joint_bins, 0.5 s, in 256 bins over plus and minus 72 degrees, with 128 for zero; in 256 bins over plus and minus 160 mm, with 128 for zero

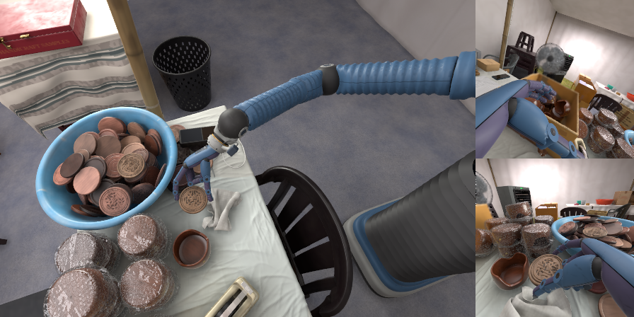R joints 59 46 -38 89 58 -49 58, 941 -312 91, 27 66 -70, 95 -30 8, 45, tips 19 8 147, 23 105 143, 6 31 68, -9 28 62. L joints 54 24 -15 123 18 -85 96, 797 183 339, 65 -65 -39, -72 -69 -5, 116, tips 15 27 139, 23 -111 142, 6 -111 142, -11 -111 137. Torso joints 230. Camera 891 -9 785, -12 -48 -87, -95 32 -4

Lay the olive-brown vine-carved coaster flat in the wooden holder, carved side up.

130 127 127 125 134 128 121 66 128 128 128 128 128 128 128 128 128 128 128 128 128 128 128 128 128 128 128 255 128 128 128 128 128 128 128 128 128 128 128 128 128
